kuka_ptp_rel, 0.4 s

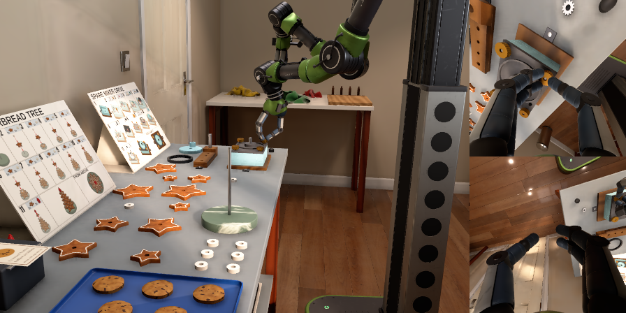R joints 25 -3 132 -45 -112 -121, 346 -427 1163, 3 -4 -100, 29 96 -3, 27, tips 0 -23 145, 12 21 146, -12 21 146. L joints -50 22 63 21 -94 66, 409 -172 939, 28 8 -96, -92 -27 -30, 6, tips 0 9 142, 12 -14 148, -12 -15 148. Torso joints 836. Base. Camera 444 1555 1302, 5 -97 -25, -100 -5 1

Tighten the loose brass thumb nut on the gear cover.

R: PTP_REL {A1 -0.02, A2 0.08, A3 -0.14, A4 -0.01, A5 0.01, A6 0.03}
R: GRIP(27.0)
L: PTP_REL {A1 0.31, A2 -0.61, A3 0.87, A4 -13.54, A5 -9.21, A6 -41.68}
L: GRIP(0.0)
